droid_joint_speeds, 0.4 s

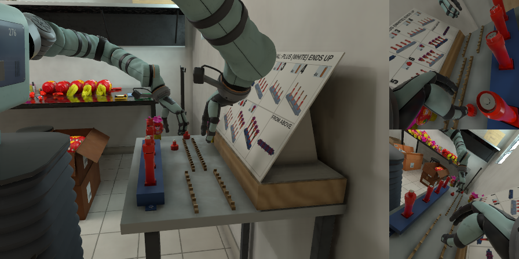R joints 111 43 -121 76 -25 59 91, 519 -70 932, -24 1 -97, 4 100 0, 30, tips 13 18 105, 18 60 105, 4 61 105. L joints 52 80 -63 118 73 -44 34, 467 245 852, 1 1 -100, -79 61 0, 37, tips 13 -14 104, 18 -64 106, 3 -64 105. Torso joints 230. Base. Camera 405 -629 1107, 14 95 -28, 99 -15 0

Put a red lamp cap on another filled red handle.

[0.00, 0.00, 0.00, 0.00, 0.00, 0.00, 0.00, 0.62, 0.000, 0.000, 0.000, 0.000, 0.000, 0.000, 0.000, 0.000, 0.000, -0.17, -0.04, 0.03, -0.08, -0.26, 0.05, 0.27, 0.54, 0.000, 0.000, 0.000, 0.000, 0.000, 0.000, 0.000, 0.000, 0.000, 0.000, 0.000, 0.000, 0.000]
